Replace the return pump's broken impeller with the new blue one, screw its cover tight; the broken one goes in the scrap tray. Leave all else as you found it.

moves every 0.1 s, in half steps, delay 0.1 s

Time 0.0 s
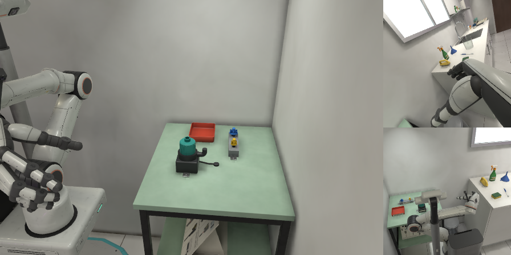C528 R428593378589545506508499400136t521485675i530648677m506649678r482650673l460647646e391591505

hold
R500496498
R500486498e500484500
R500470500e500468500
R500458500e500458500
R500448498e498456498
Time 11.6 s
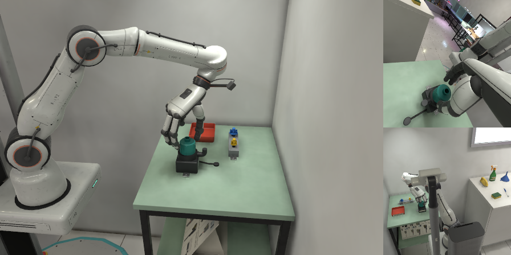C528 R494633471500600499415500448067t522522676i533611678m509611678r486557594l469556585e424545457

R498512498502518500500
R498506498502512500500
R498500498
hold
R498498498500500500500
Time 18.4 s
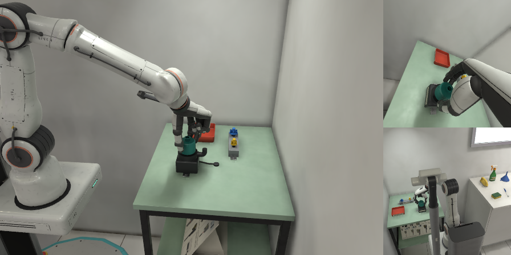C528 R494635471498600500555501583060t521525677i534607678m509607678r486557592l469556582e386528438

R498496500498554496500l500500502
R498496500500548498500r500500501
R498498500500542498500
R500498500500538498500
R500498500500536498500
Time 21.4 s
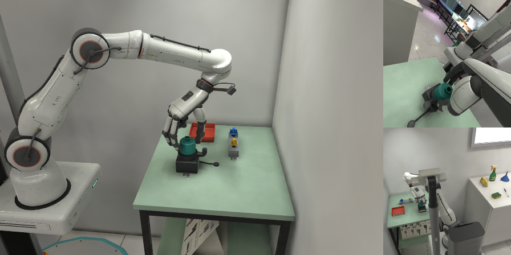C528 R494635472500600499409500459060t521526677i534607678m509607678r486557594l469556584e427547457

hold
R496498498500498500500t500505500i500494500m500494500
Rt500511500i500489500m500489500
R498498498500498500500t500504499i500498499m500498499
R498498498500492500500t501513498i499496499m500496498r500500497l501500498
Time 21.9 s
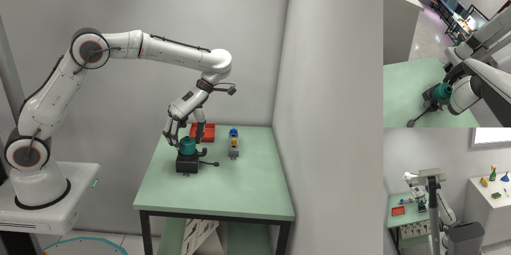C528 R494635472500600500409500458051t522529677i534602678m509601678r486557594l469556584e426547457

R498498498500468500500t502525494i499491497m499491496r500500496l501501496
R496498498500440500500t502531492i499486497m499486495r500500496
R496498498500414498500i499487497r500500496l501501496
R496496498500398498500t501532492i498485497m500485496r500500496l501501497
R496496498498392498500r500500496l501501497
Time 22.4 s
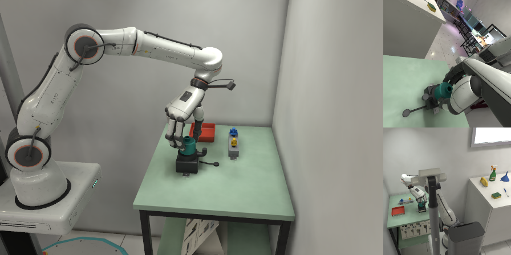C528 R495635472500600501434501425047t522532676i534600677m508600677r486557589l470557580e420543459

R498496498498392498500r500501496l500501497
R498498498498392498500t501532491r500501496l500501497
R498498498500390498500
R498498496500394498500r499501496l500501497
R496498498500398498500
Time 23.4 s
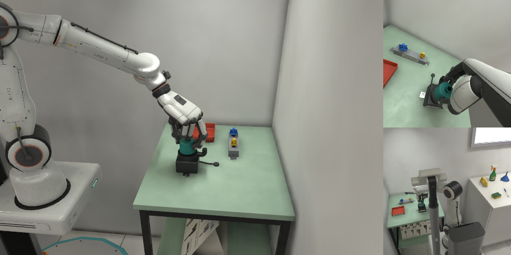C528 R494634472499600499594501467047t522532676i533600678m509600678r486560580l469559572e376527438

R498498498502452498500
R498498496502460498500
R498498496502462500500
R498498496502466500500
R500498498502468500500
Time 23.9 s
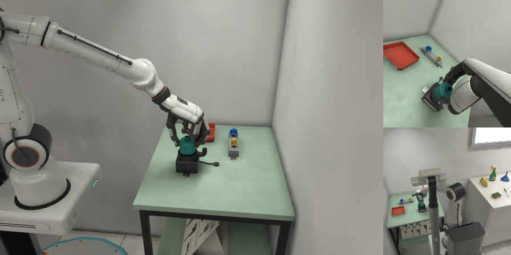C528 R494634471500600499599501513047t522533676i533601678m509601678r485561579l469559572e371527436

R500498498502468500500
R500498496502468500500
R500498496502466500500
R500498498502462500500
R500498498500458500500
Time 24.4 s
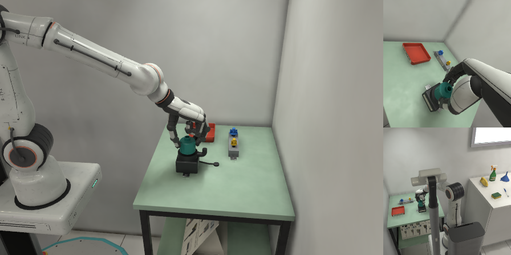C528 R494634471500600499590501543047t522533676i534601678m509601678r485561579l469559572e373527437

R500498498500454500500
R500496498502446500500
R500496498502440502500
R500498498502430502500
R500496498502422502500
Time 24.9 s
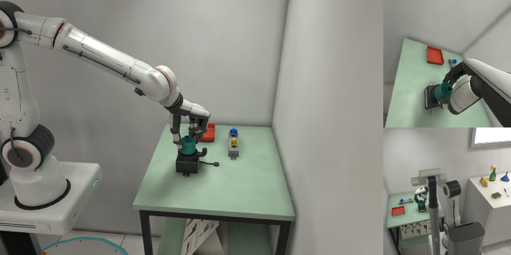C528 R494634471501600499561501579047t521533676i533600678m509601678r485561579l469559572e383528438

R500496498500414502500
R500496498500404502500
R500496498500400504500
R500496498500402504500
R500496498498422504500
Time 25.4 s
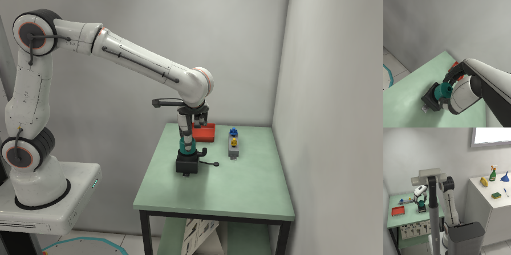C528 R494634471502600500481501598047t521533676i533600678m509601678r485561579l469559572e407533438

R498496500498462504500
hold
hold
R498498498t500525494i499488498m500488496
R498498498500502500500t500510498i500496499m500495498
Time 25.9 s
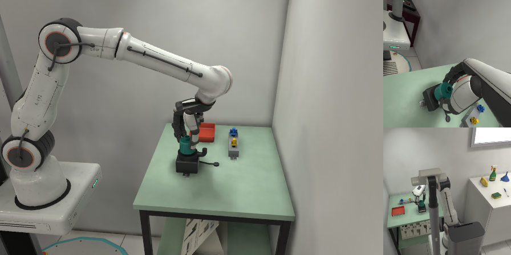C528 R494634471500600500448500586047t521532676i533600678m509601678r485561579l469559572e417538440

R498496498500504500500t500499500i500501500m500501500
R498498498500504500500t500499500m500501500
R498498498500504500500t500499500i499502500m500501500
R498498498500508500500t501498500i500502500m500502500
R498498498500532500500t501495500i500505500m500505500r500499501l500499501
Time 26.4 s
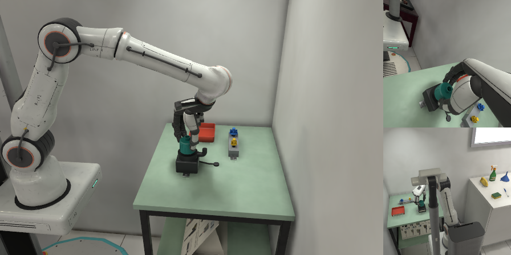C528 R494634471500600500451500587051t521530677i534602678m509603678r485561579l469559572e416538440

R498498498500560500500t501495500i500505500r501497504l501498505
R496496498500582498500t500497500i500503500r501495506l501498504
R496496500502596498500r500498509l501498508
R496496498502598498500t500501500r500499506l501499505
R498496498502592496500r500499504l500500504
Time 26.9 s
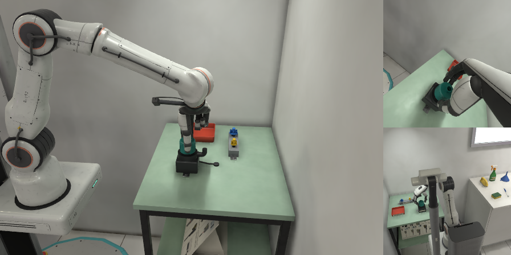C528 R494634471498600499507501600061t521525677i534608678m509608678r486557586l469557577e402532438

R498496498500584496500r500500503l500500502
R496496500500572496500r500500503l500500502
R498498500500564496500r500500503l501500502
R498498500500554496500r500500502l501500502
R498498498500548498500
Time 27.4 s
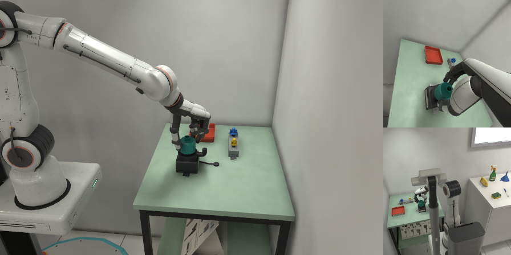C528 R494634471498600500573501568060t522526677i534608678m509608678r486557592l469556583e380527438

R498496498500544498500l500499501
R498498500500538498500
R498498502498536498500
R498498500498534498500
R500496500500532498500
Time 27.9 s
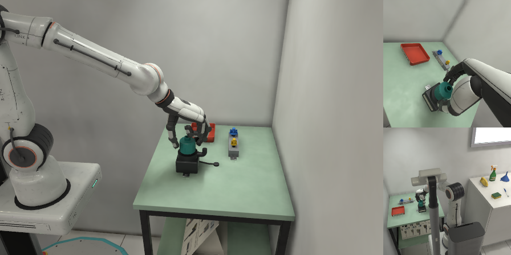C528 R494634471499600500594501534060t522526677i534608678m509608678r486557593l469555584e372527437

R500498500500532500500
R498500500498534500500
R498500500498536500500
R498500500498540500500
R500500500498546500500
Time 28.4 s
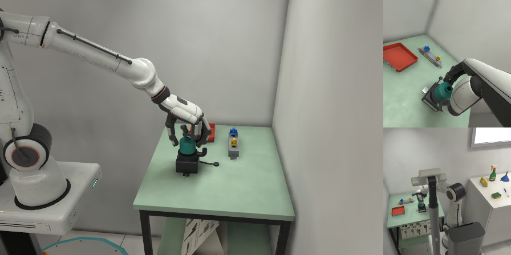C528 R494634471499600501600501502060t522526677i534608678m509608678r486557593l469555584e371527436

R500498500500554500500
R500498498500566500500
R500500498498580502500
R500500500498590502500
R500500500498596502500
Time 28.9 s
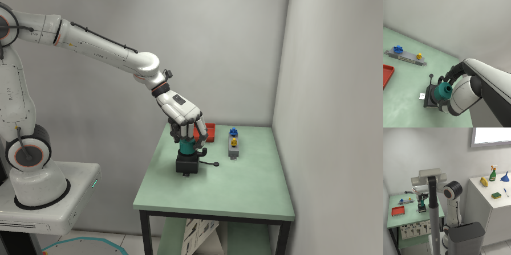C528 R494634471500600501584500446060t522526677i534608678m509608678r486557593l469555584e379527440

R500500500498602504500
R500502500498606504500
R498504500500608504500
R498502498500608504500
R498502498500608504500
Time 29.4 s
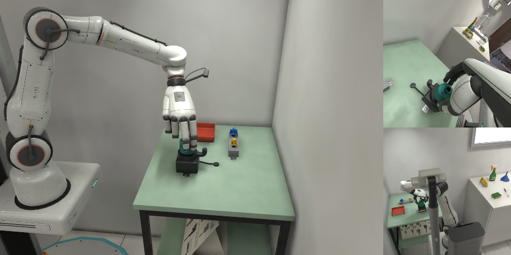C528 R495633471502600500503500400060t522526677i534608678m509608678r486557593l469555584e403534455

R498502500502608504500
R498502500502606504500
R496500500504596504500
R496500500504580504500
R498498500502540502500
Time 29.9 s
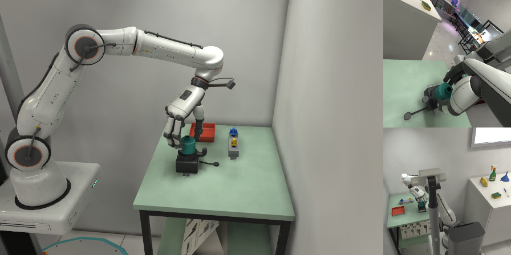C528 R495634471501600499418500443060t522526677i534608678m509608678r486557593l469555584e424545458

R498500498502512502500
R496498500
hold
Rt500504500i500496500m500495500
R498498498502498500500t500510500i500490500m500489500
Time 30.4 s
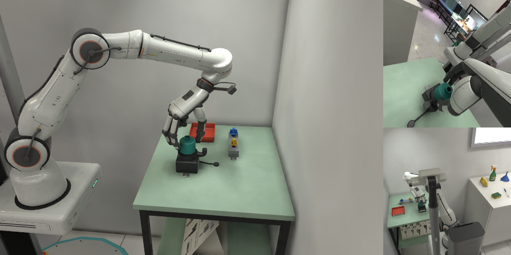C528 R494634472500600500409500459060t522526677i534608678m509608678r486557593l469555584e427547457

R498498498500496500500t500507500i500492500m500493500
R498498498500496500500t500506499i500499500m500499499r500501499l501500499
R498500498500486500500t501517496i499496498m500495497r500501497l501501497
R498498498500460498500t502528493i498489497m500489495r500500496l501501496
R496498498500432498500t502531492i498487497m500487496r500500496l501501496
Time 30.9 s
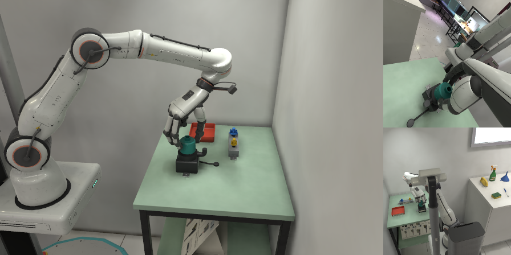C528 R495634472500600500411500454050t522531677i534602678m509602678r486557592l470556583e426547457

R496498496500408500500t502532492i499485497m500485496r500500496l501501496
R496496496498396500500r500500496l501501497
R496496496498394498500r499501496l500501497
R498498498500390498500r499501496l500500497
R498498498500388498500t501533491r500501496l500501497
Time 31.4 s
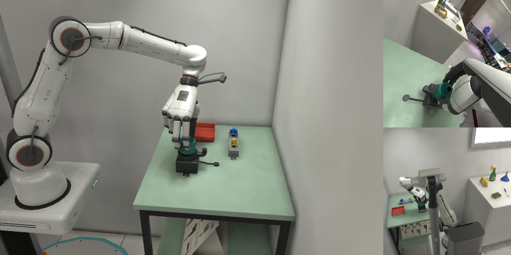C528 R494634472500600501474500403048t522531677i534600677m509600677r486557586l470557577e411538458

R498498498498390498500
R498498498498394496500r500501497l500501497
R498498496500396496500
R496498496502398498500r499502498l500501498
R498498498502404498500
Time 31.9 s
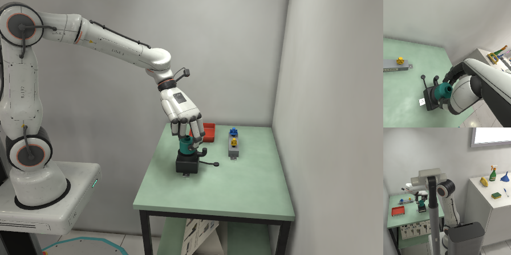C528 R494634472499600500569501428048t522532676i534600677m509600678r486559581l469559573e386528444

R498498498502420496500
R496498496502436496500
R498498496502446498500
R498498498502454498500
R498498498502460498500
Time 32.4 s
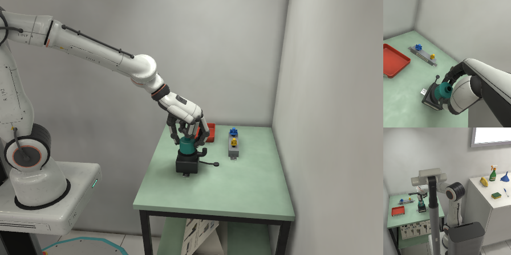C528 R494634471499600499600501496047t522532676i534601678m509601678r486560580l469560572e371527436

R500498496502464498500
R500498496502466500500
R500498496500466500500
R500498498500468500500
R500498498502466500500
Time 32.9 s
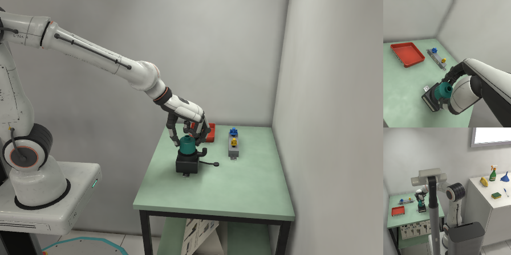C528 R494634471499600499596501527047t522532676i534601678m509601678r486560580l469560572e371527437

R500498496502464500500
R500498496502460500500
R500498498502456500500
R500498498502452500500
R500498498502444500500
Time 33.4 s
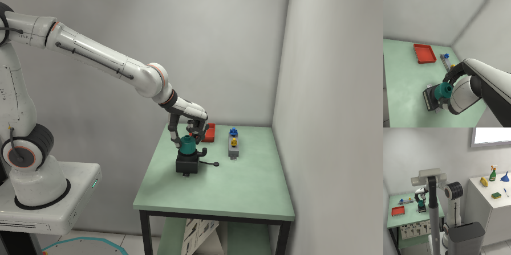C528 R494634471500600499581501559047t522532676i534601678m509601678r486560580l469560572e376527438

R500498498502436500500
R500498498500428500500
R500498498500420502500
R500496498500410502500
R500496498500402502500t503531492i497485497m499484495r500502499
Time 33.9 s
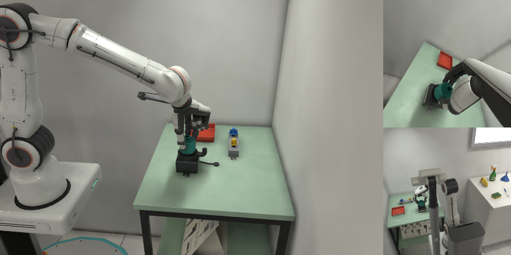C528 R494634471501600499529501596047t522533676i534601678m509601678r486560580l469560572e393529438

R500498498500402504500
R500498498500408504500
R500498500498436504500
R498498500498472504500
hold
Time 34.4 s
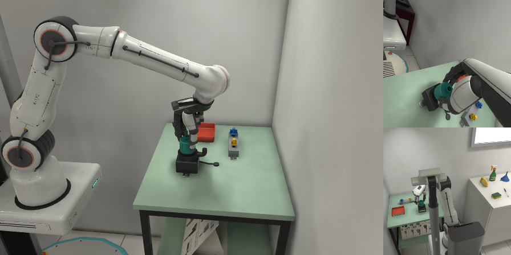C528 R495633471501600500449501586047t523532676i533601678m508601678r486561579l469560572e416538440

hold
Rt500521495i499490498m500490497
R498498498500502500500t500505499i500498499m500498499
R498498498500504500500t500499500i500501500m500501500
R498498498500504500500t500499500i500501500m500501500
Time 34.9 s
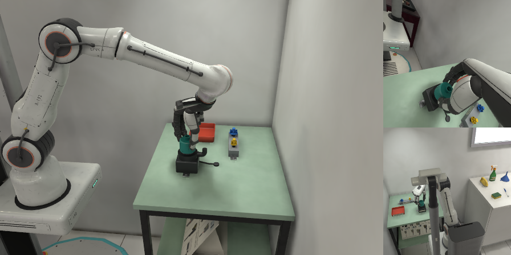C528 R495633471500600500449500586049t523532676i533602678m508601678r486561579l469560572e417538440

R498498498500504500500t500499500i500502500m500502500
R498498498500508500500t501498500i500502500m500502500
R498498498500532500500t500495500i500505500m500505500r500499502l500499502
R498498498500560500500i500504500r500495505l501496504
R496496498502582498500t499497500i500502500m501502500r500499507l500498506
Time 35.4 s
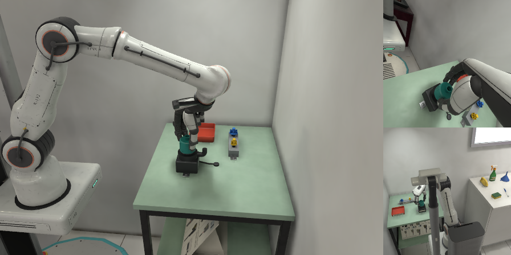C528 R495634471499600499460500592056t523528677i534605678m508605678r486561580l469559572e414537439

R496496500502596498500t499500500r500499505l501497506
R496496498502596498500r499502506l501499508
R498496498502592496500
R498496498500580496500r500500503
R498496500500570496500r500499502
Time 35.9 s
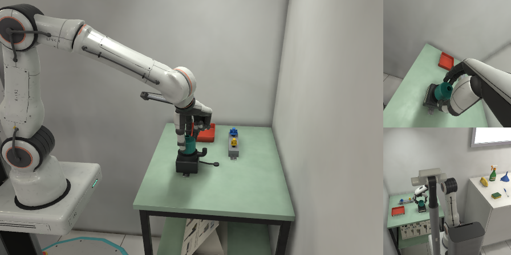C528 R494634471498600500541501591060t522526677i534607678m509607678r485560590l470555583e391529438

R498496500500564496500r500499502
R496496500500556496500r500499502l500500501
R498498500500548496500
R498498500500542498500r500499502
R498498500500538498500l501500500
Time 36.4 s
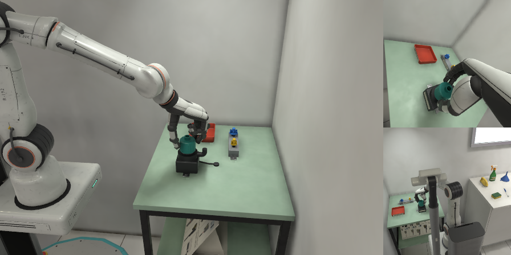C528 R494634471499600500585501553060t522526677i534607678m509607678r486558592l469555585e375527438

R500496500498534498500r500499501
R500498500498534498500
R500498500498534500500
R498498500500532500500
R498498500500534500500
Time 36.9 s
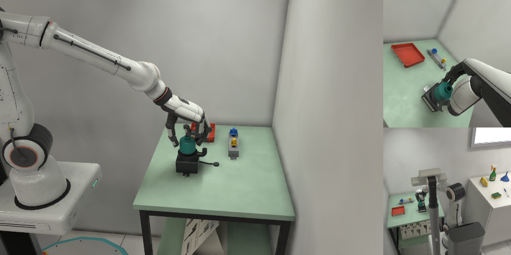C528 R494634471499600500598501521060t522526677i534607678m509607678r486557594l470555585e371527437

R498498500498536500500
R500498500498540500500
R500500500498548500500
R500500498498556500500
R500500498500568500500
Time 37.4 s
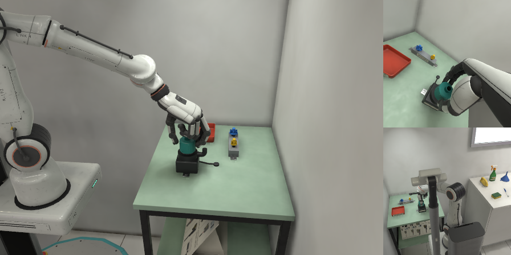C528 R494633471499600501599501483060t522526677i534607678m509607678r486557594l470555585e372527437

R500500500500584500500
R500500500498594502500
R500500500498598504500
R500500500498604504500
R500502500498606504500
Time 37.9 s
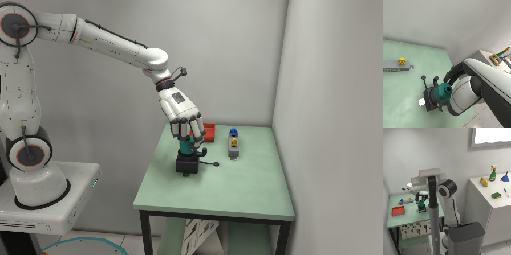C528 R494633471501600501557500418060t522526677i534607678m509607678r486557594l470555585e388529446

R498502500500608504500
R498502500500608504500
R498502500500608504500
R498502498502610504500
R498502498504604504500
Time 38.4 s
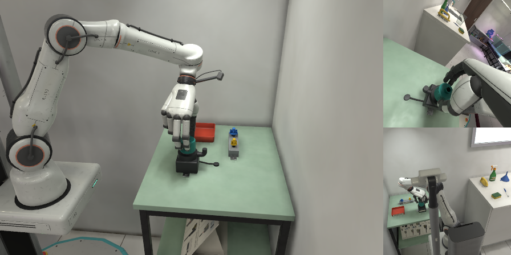C528 R495633471502600499460500408060t522526677i534607678m509607678r486557594l470555585e413539458

R496502500504596504500
R496500500502574504500
R498498500502536502500
hold
hold
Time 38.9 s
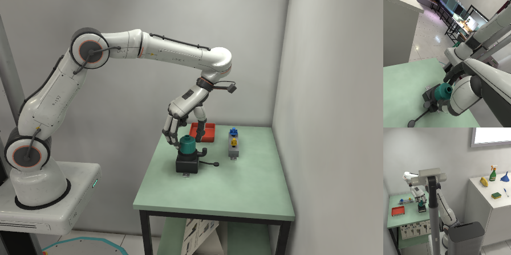C528 R495633471500600499409500459060t522526677i534607678m509607678r486557594l470555585e426547457

hold
Rt499505500i500495500m500494500
R498498498502498500500t499511500i500490500m500489500
R496498498502496500500t500502500i500497500m500498500
R496498498500492500500t501508498i500498499m500497498r500500498l500500499
